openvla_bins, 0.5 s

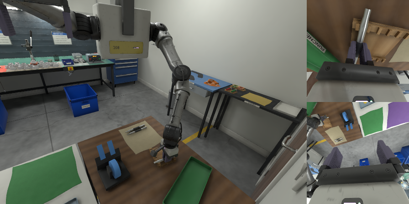R -243 -155 296, -8 87 48, -88 16 -45, 94. L 74 301 741, -8 87 48, -42 -47 77, 14. Base. Camera 644, 8 -87 -48

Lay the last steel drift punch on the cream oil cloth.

128 128 128 128 128 128 255 124 105 124 128 127 128 0 128 128 128
